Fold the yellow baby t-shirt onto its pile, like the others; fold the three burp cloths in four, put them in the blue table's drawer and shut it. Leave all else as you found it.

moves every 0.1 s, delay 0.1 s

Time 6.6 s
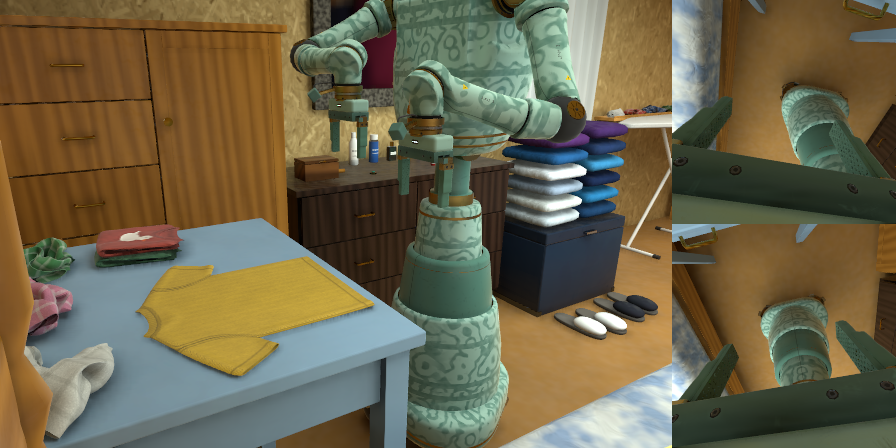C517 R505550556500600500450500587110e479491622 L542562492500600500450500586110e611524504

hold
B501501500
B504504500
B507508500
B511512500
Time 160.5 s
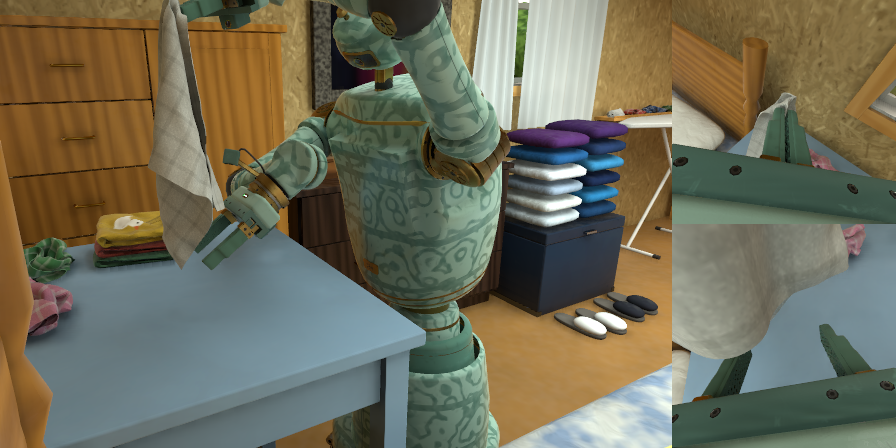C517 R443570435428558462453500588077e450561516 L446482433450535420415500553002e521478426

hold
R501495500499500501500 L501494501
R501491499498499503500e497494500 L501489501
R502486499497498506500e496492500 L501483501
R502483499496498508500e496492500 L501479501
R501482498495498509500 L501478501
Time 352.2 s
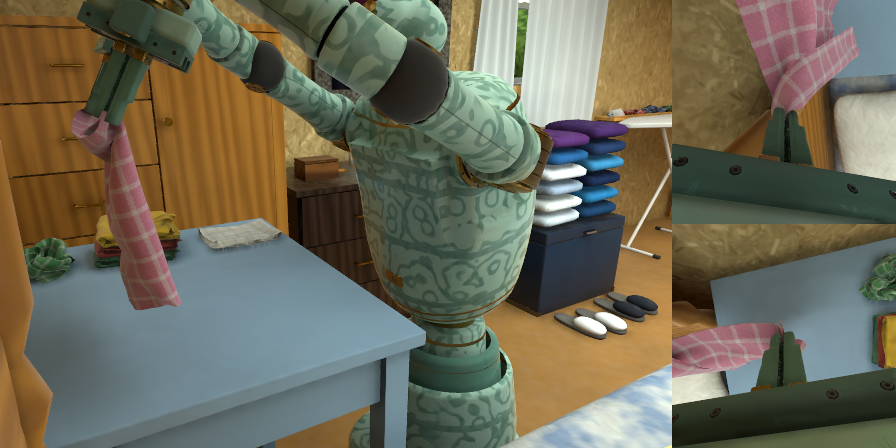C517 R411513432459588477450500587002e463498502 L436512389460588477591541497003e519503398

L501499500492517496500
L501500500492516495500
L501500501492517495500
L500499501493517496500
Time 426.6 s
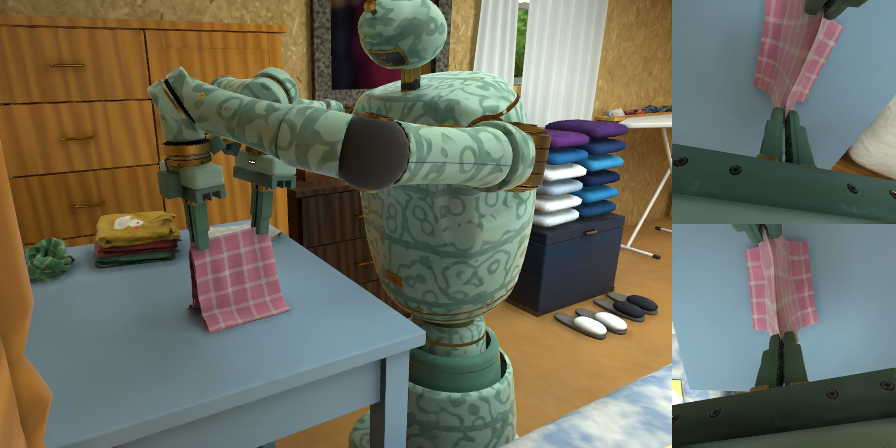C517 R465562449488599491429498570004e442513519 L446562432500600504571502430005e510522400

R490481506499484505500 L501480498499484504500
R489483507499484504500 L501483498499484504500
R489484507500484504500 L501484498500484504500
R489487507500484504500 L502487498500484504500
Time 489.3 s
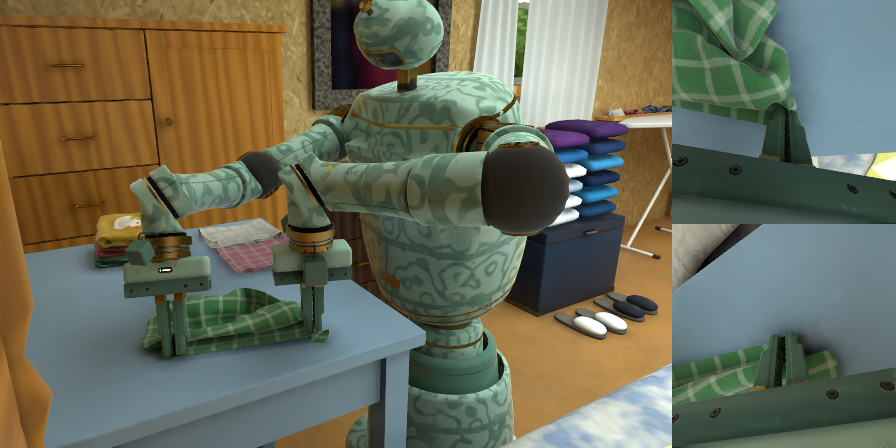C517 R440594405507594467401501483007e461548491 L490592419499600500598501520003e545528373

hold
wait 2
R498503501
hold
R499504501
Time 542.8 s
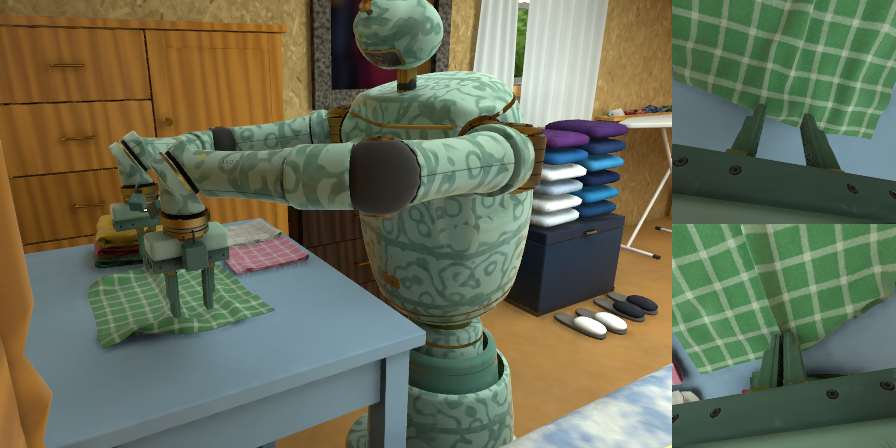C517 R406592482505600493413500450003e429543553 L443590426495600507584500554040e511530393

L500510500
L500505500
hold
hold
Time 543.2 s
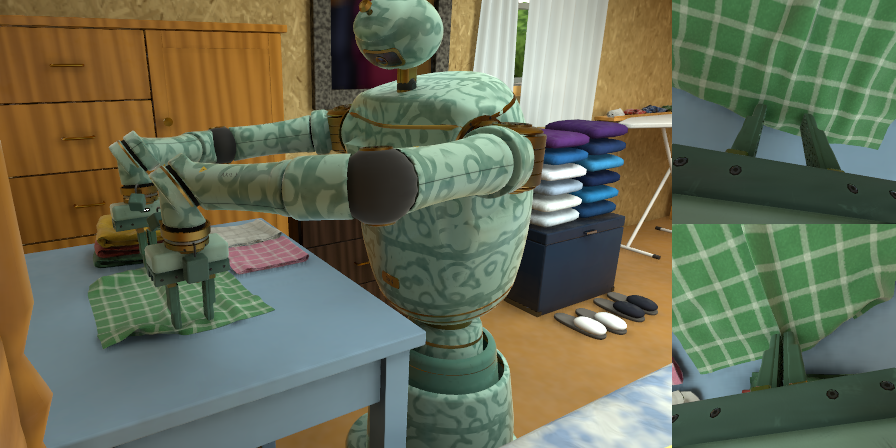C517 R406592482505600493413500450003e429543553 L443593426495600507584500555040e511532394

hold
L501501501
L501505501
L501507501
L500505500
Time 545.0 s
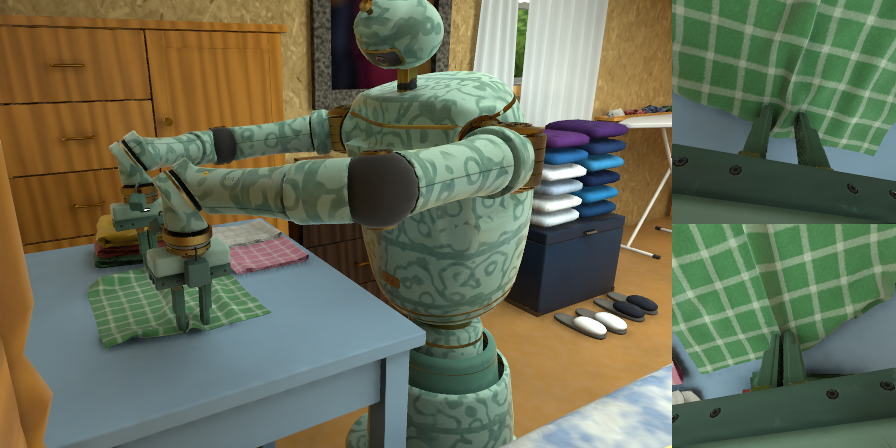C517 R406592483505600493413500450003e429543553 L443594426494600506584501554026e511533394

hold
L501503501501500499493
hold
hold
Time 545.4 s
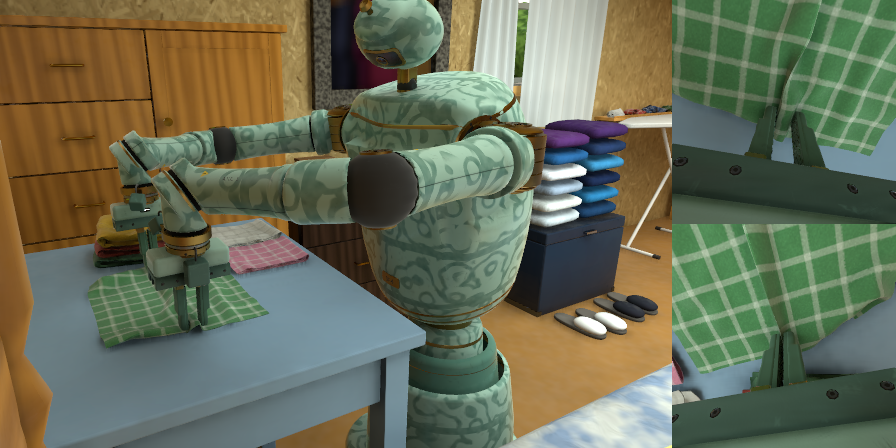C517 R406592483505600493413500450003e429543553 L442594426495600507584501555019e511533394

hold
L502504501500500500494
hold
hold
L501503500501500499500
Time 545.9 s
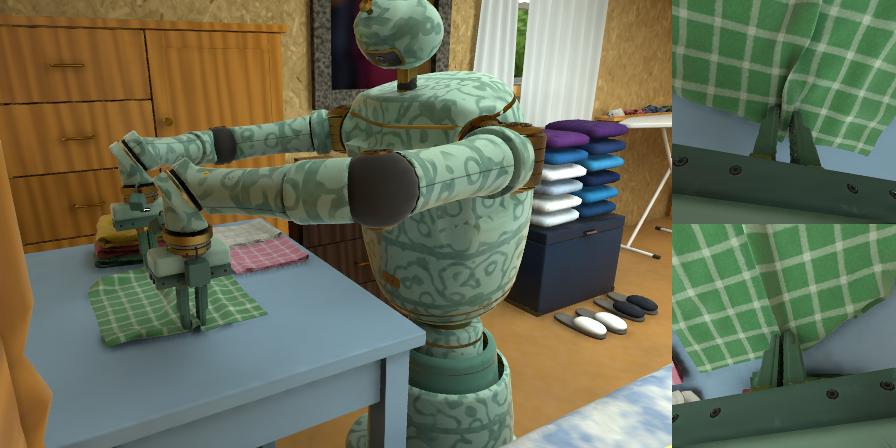C517 R406592483505600493413500450003e429543553 L443594426494600506584501555014e511533393

L501503500501500499496
hold
hold
hold
L502504501500500499494
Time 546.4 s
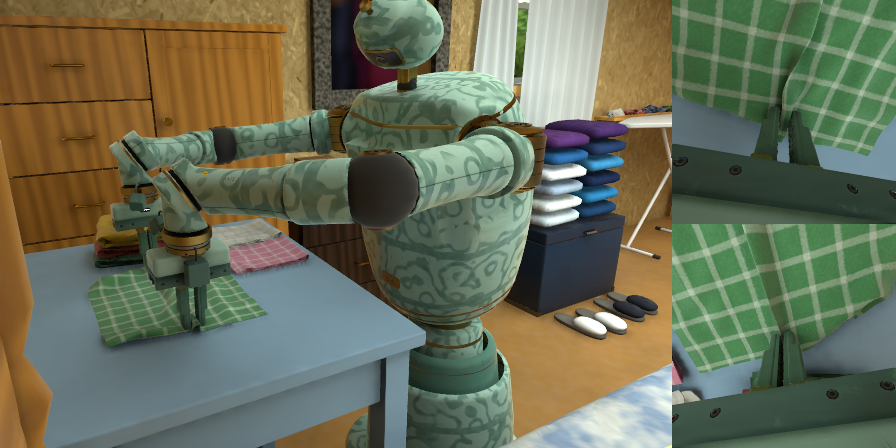C517 R406592483505600493413500450003e429543553 L442594426494600507584501555012e511533394

L502503501500500499494
L502503501501500499495
L501503501501500499495
L501504501500500499495
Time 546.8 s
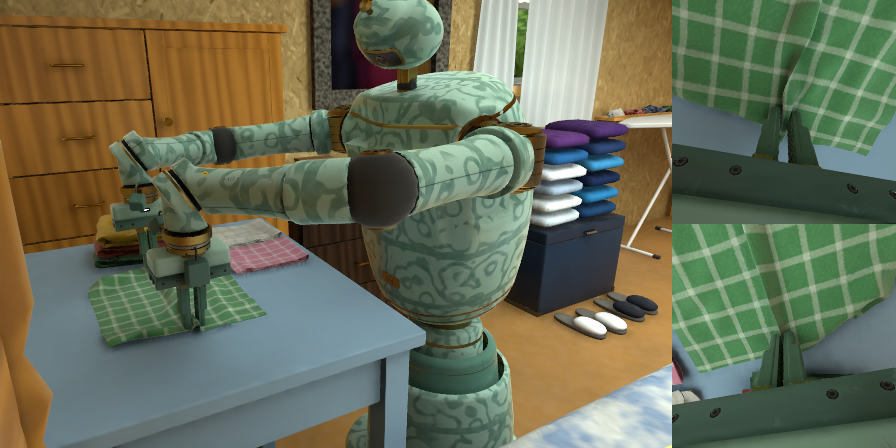C517 R406592483505600493413500450003e429543553 L443594426495600507584501555010e511533394

hold
L501503500501500500500
hold
hold
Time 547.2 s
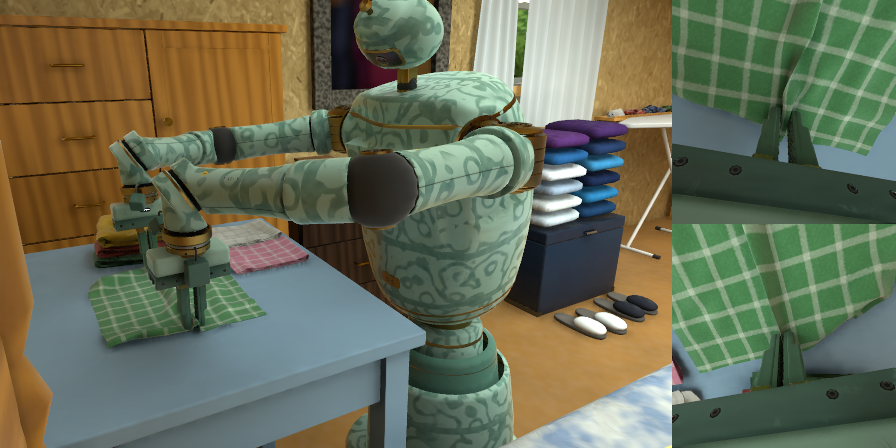C517 R406592483505600493413500450003e429543553 L442594426495600507584501555010e511533394

hold
L501501500
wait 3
L501501501
hold
hold
R501496500500499501500 L501495500
R501491499500498501500 L501488500500500499500
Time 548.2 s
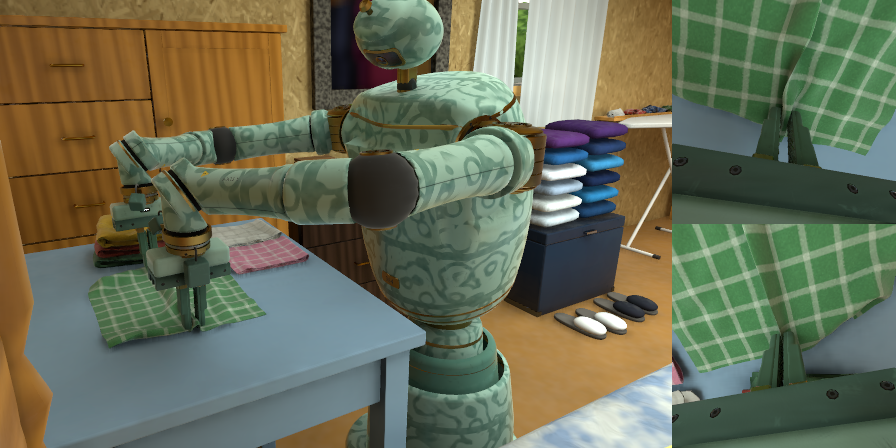C517 R406592482504600493414500449003e429543553 L443594426495600507584500555010e511533393

R501485498500497500500 L501480498
R502481497499496500500 L501475497
R502478495499497501500 L501473494499500501500
R503476492499499503500 L501473492499501502500
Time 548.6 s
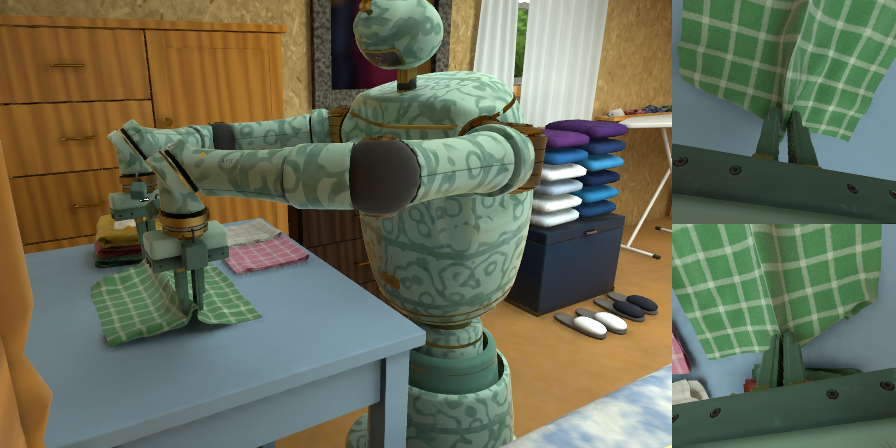C517 R406586481504600492416499446003e429540553 L443586425495600507584500555010e512529393

R504475489499501503500 L502474489499501502500
R505474487499501503500 L503475487498501503500
R506475486498501503500 L504476485498501503500
R507476485 L505477484
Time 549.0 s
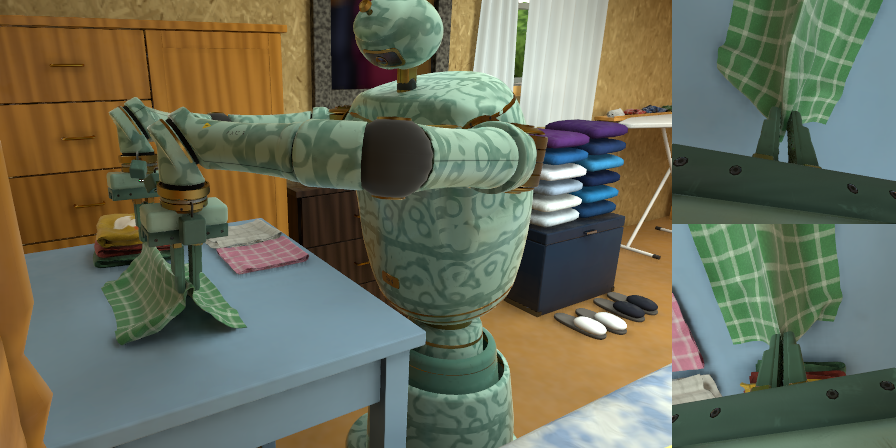C517 R408574476499600490416494447003e428533549 L444574419491599505585505553010e516522390

R507477485498501502500 L505478483499501502500
R506478485499501502500 L504478483498501502500
R507479484499501502500 L505479483498501502500
R508480483499501502500 L506480482499501502500
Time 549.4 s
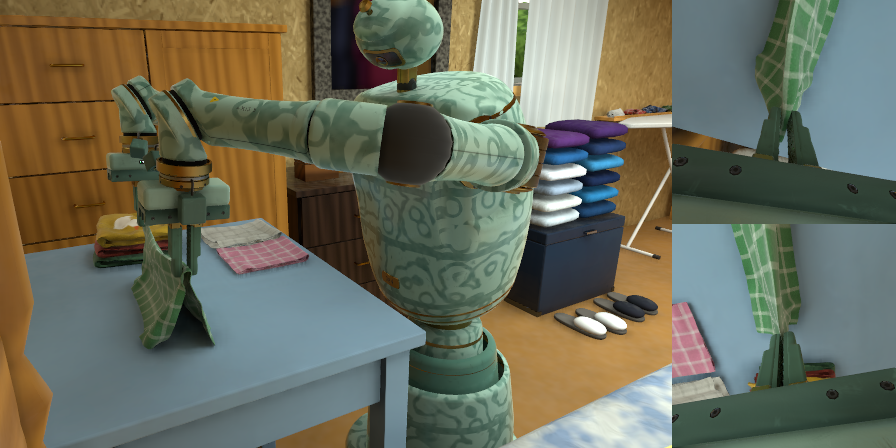C517 R410565469497599488415491448003e429527544 L446565412488599503585509552010e520518388

R509481482498501502500 L506481481499501502500
R509482482498501502500 L506481480499501502500
R509483483498501502500 L506483481499501501500
R509486484499501502500 L506485482498501501500
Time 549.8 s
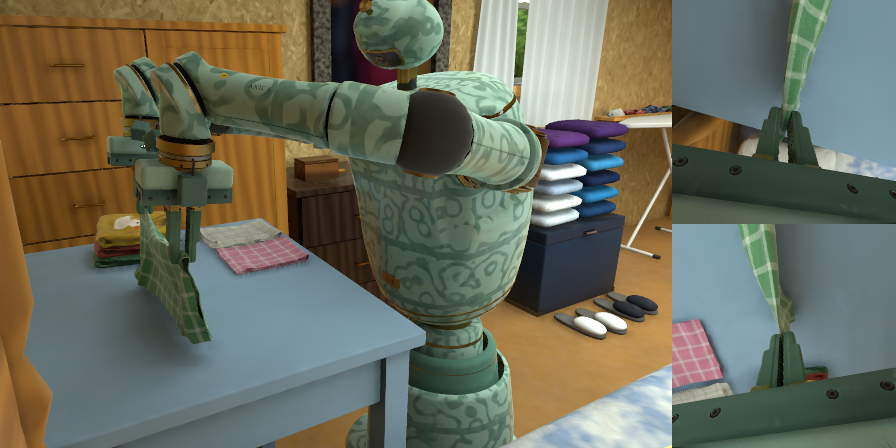C517 R414558462494599486415488449003e431522538 L448558404486599502586512550010e525515385

R507489486499501502500 L505489486
R505492490 L504492490499500501500
R503495495 L502496495
L501498498
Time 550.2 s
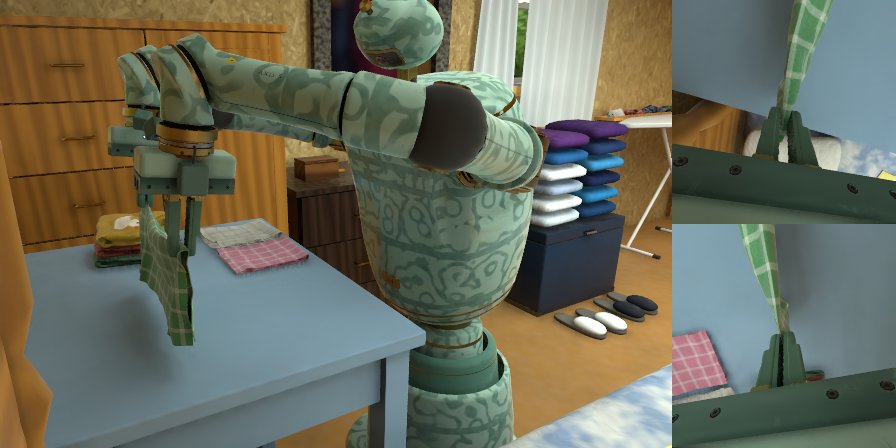C517 R416554457492599486414486450003e432520534 L449554399484599500586513550010e527514384

hold
hold
hold
hold
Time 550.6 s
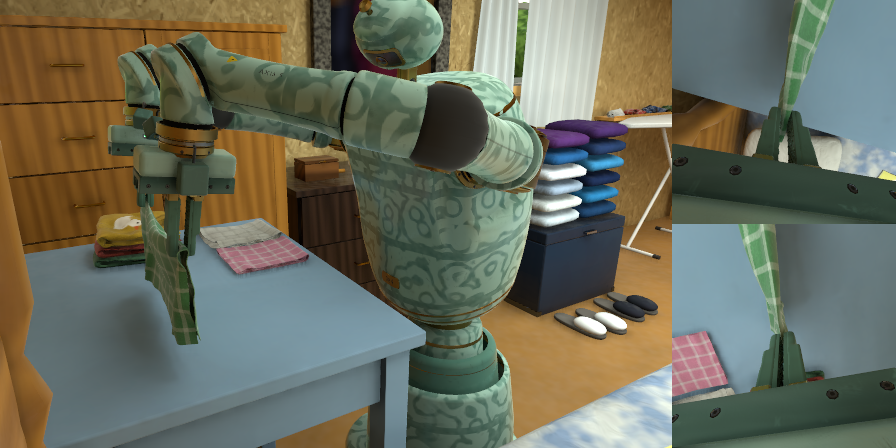C517 R416554457492599485414486450003e432520534 L449555399484599500586513550010e527514384

hold
hold
hold
hold
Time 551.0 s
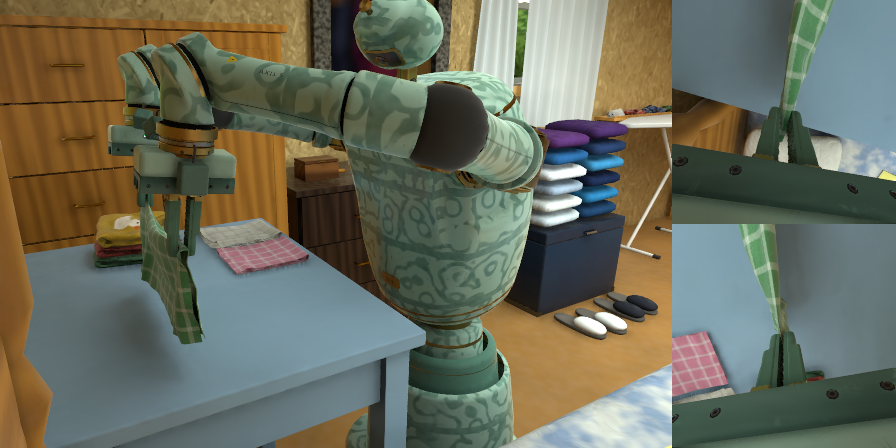C517 R416554457492599485414486450003e432520534 L449555399484599500586513550010e527514384

hold
hold
hold
hold
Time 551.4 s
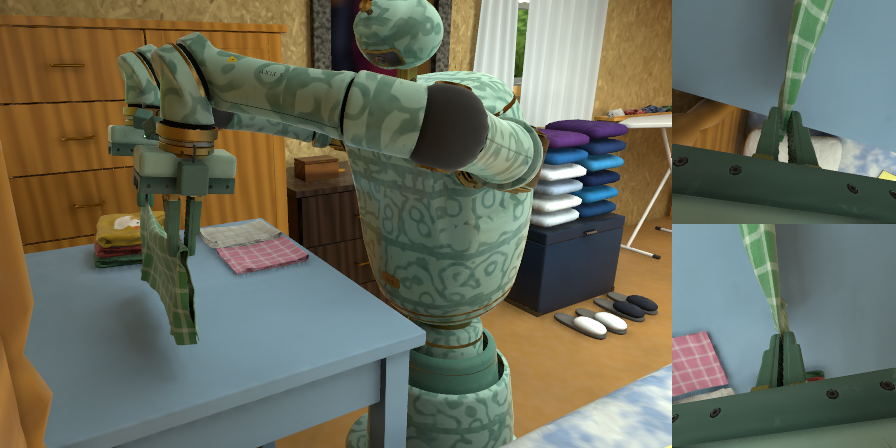C517 R416554457492599485414486450003e432520534 L449555399484599500586513550010e527514384

hold
hold
hold
hold
R497502496500500501500 L498501496500501501500
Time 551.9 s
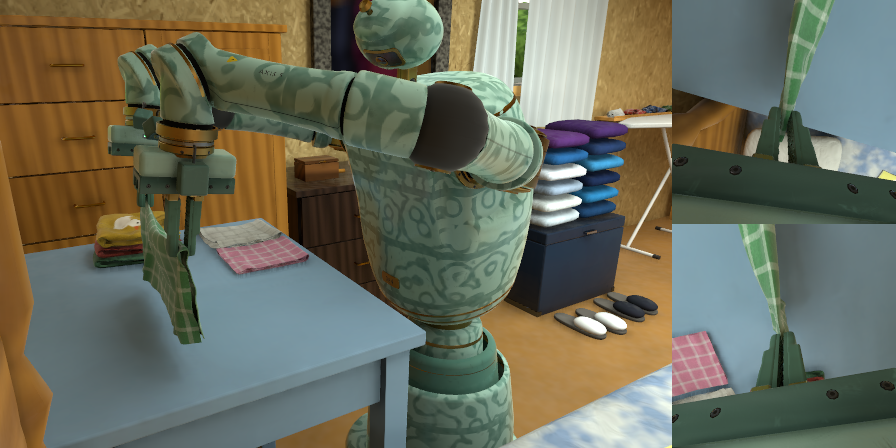C517 R416554457492599485414486450003e432520534 L449555399484599500586513550010e527514384

R495504491499500502500 L496504492499501502500
R496509487498500502500 L497508488499500503500
R499512486498500503500 L499512486498500504500
R502516489498500504500 L502515489498500505500
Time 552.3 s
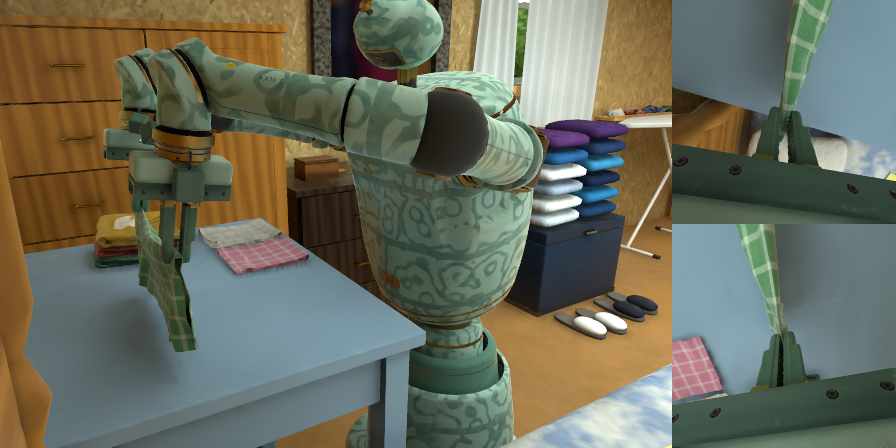C517 R414557453490598484415483451003e433522530 L448557395482598499585516549010e528517382

R506517493497500504500 L505518493498500505500
R511516501497500504500 L511516501498500504500
R515514508498500504500 L515514507498500504500
R517513511498500503500 L517513510498500503500
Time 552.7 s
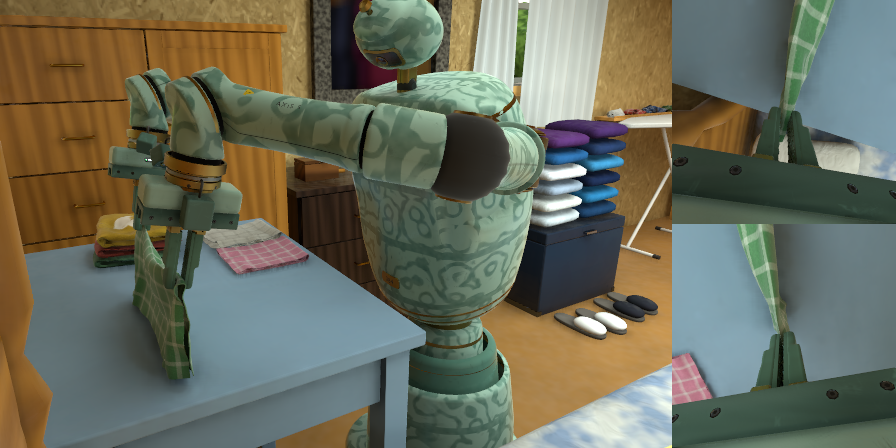C517 R417564452484597481416477451003e431527533 L451564394475597496584524549010e535522378

R517513510498500503500 L518514510499500502500
R516513510 L517514510499500502500
R516513510499500502500 L517514510499500502500
R517513509499500502500 L517513510499500502500
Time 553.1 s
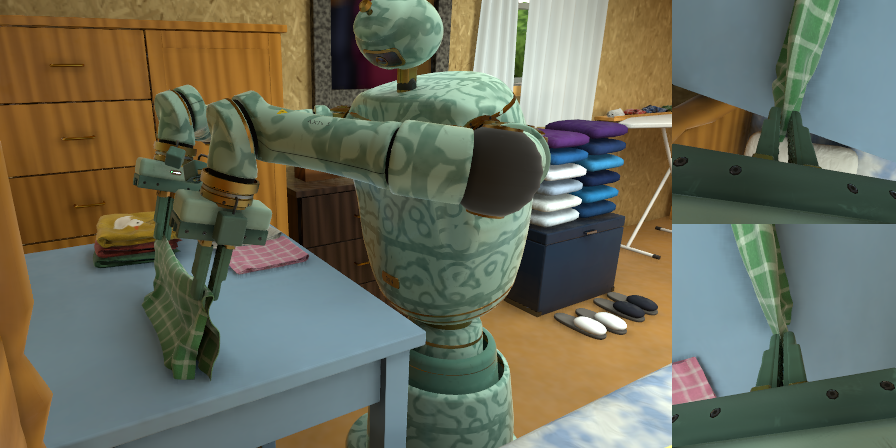C517 R424570456481596479417472452003e430530539 L458570398471596494583528548010e541525375

R517514509499500502500 L516513509499500502500e513503495
R516514509499500502500 L516513509
R515513510499500502500 L516513509499501502500
R516513510499500502500 L516513509
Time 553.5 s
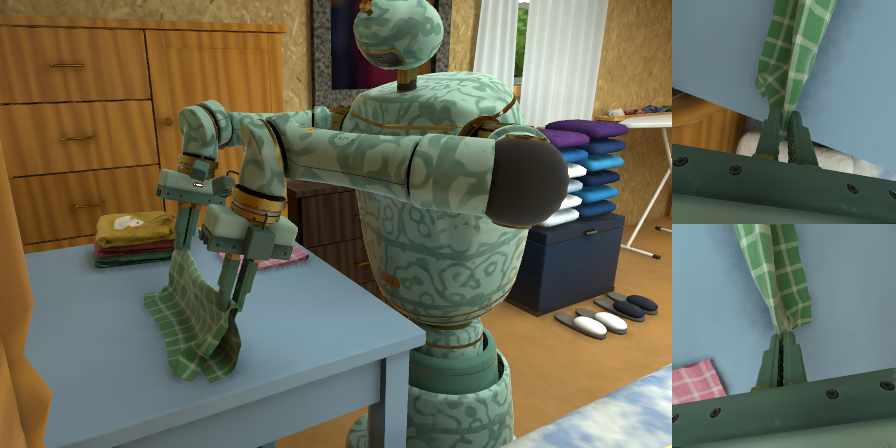C517 R431576459477595477418469453003e429533542 L464576402469595492582531548010e546527373

R516513509499500502500 L517514509499500502500
R516514509499500501500 L516515509
R516515509499500501500 L516515509499500501500
R515514509499500502500 L516514509499500501500
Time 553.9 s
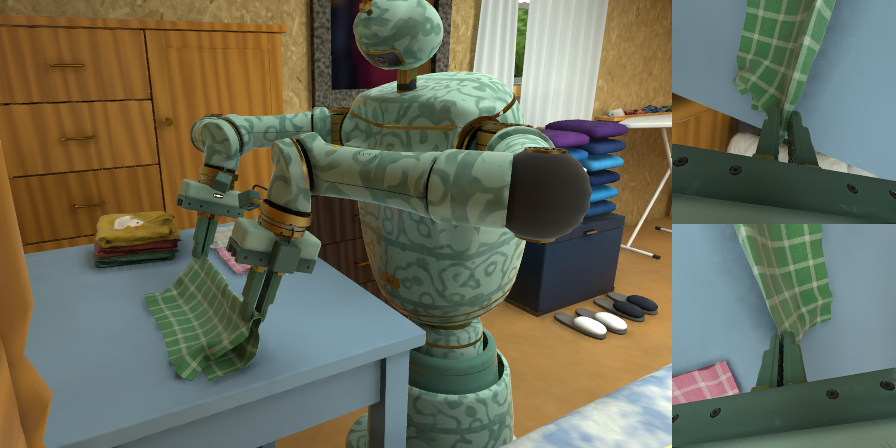C517 R437582463475594475419466453003e429536545 L471582405466594491581534547010e551530372

R515514509499500502500 L516514509499500502500
R516514509 L516514509499500502500
R516513509499500501500 L516514510
R515511509 L515512509500500501500
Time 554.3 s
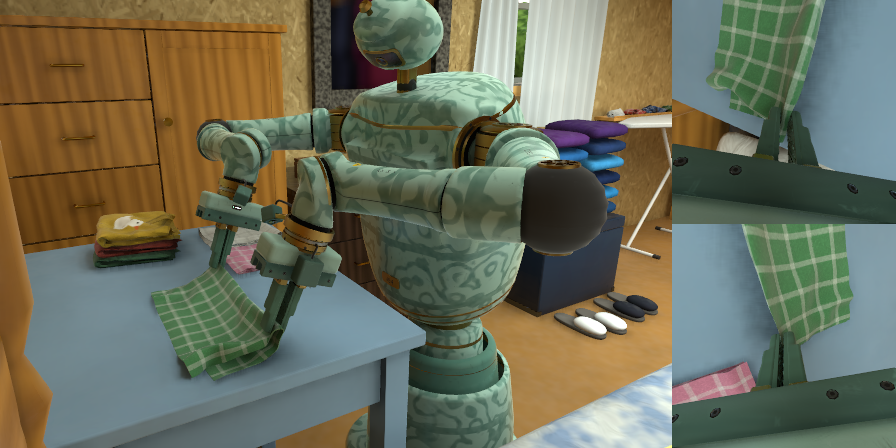C517 R443587466473593474419464453003e429538546 L476587408464593490581537546010e554533371

R514511508 L514510508
R511508506 L511508506
R508505505 L509506505
R505503503
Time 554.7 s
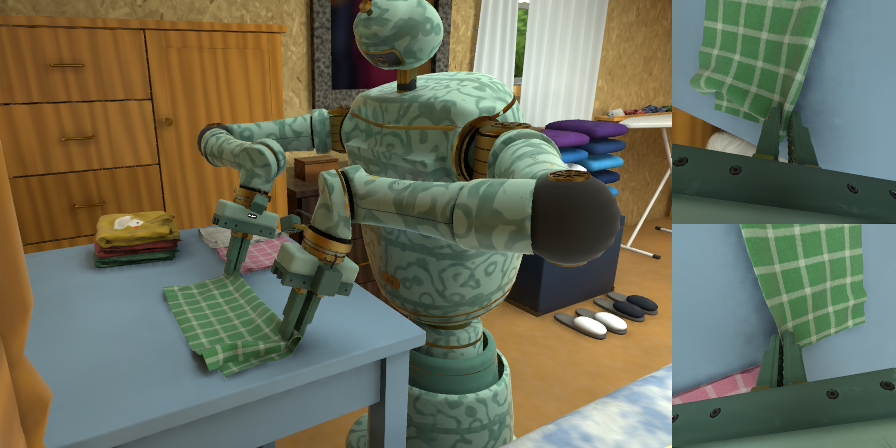C517 R448592469472592474420463454003e429540547 L482592412463592489580538547010e557535370

hold
hold
L500500500
R500498501500500500523 L501499500500500500515
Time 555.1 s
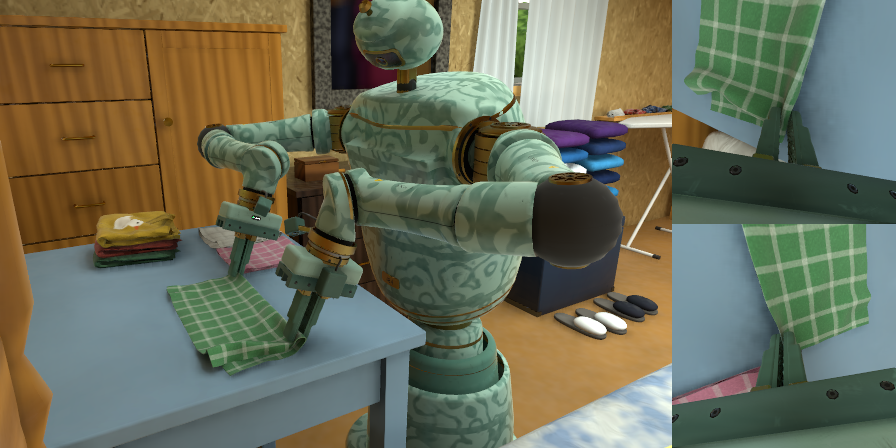C517 R449593470472592474420463454003e429541547 L483593412463592490580537547010e557536370

R501493501 L502494501500500499500
R502486501501500499510 L502488501500500498514
R502478499502500497500 L500479502501500496500
R501474497503501495503e500482495 L497474502502501494503
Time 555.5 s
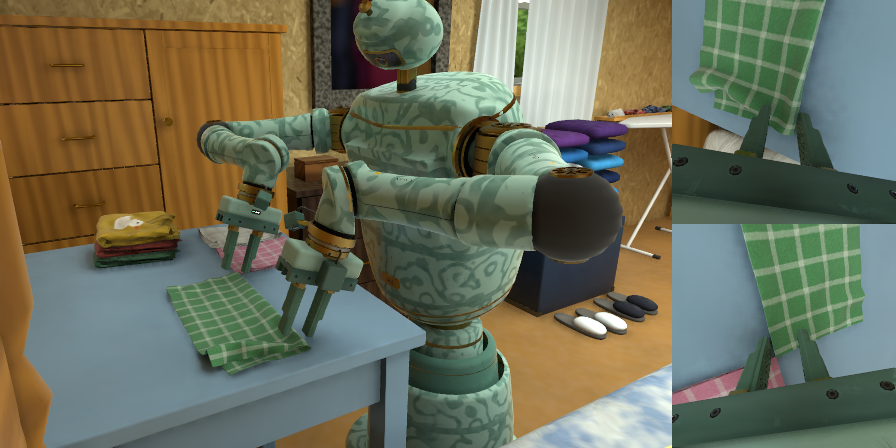C517 R450588470474593475419465453030e429536546 L483588413466593490581535547030e556533371

R503477496502507494500 L491476501501507493500
R507483496500514493503 L485482500500514493503
R511487495499518493500 L478487499499518493500
R513489494499519493504 L472488499499519493504
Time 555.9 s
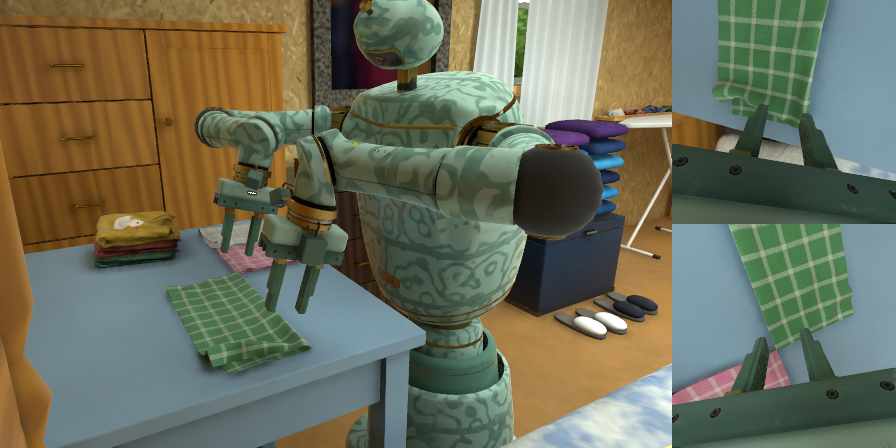C517 R452580468479596479409473468036e429529543 L477580412474597496591526532036e549528372

R515490493499518493500 L468490499499519494500
R516491492499518493503 L467491499499518494503
R515493491499518493500 L468493499499518494500
R514495490499519494500 L470494501499518494500
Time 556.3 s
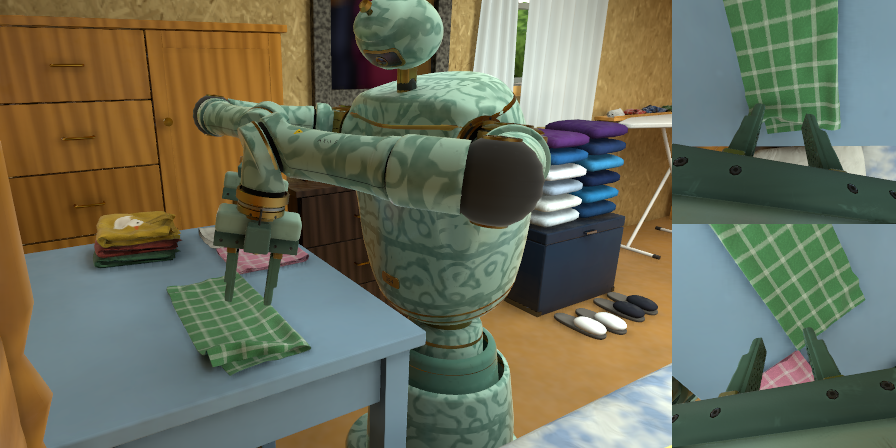C517 R458576465484597483402483493043e431522536 L464576412484599501598516506043e536526377

R513496489499519494500 L473496503499519495500
R511496488499519495500 L477496505499519495500
R508497487499519496500e506494484 L480497507499519496500
R506497485500519496503 L481497508499519497503
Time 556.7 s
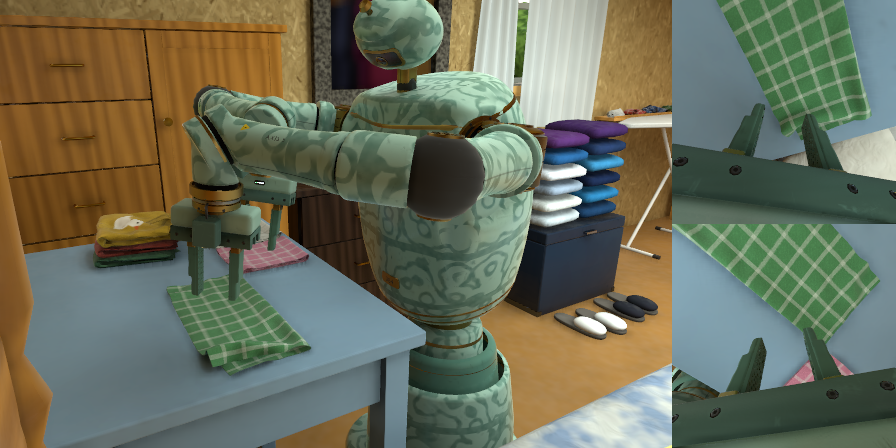C517 R463575460487598486403490521043e434518529 L454575414492600503597508479043e524527383

R506498484500519496500 L482498509499519497500
R505498483500519496500 L483498510500519497500
R504498484500519497500 L485498511500519497500
R504498484500519497500 L487498511500519497500
